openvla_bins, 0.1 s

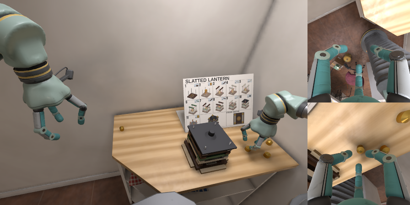R 466 190 641, 0 79 61, 59 49 -64, 38, tips 0 -27 146, 23 14 146, -23 13 147. L -257 63 391, 0 79 61, 93 -22 29, 63, tips 0 40 147, 35 -20 147, -35 -20 147. Base. Camera 605, 0 -79 -61

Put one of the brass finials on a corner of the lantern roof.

129 128 128 128 128 128 68 128 128 128 128 128 128 128 128 128 128 128 128 128 128 128 114 128 128 128 128 128 128 128 128 128 128 128 128
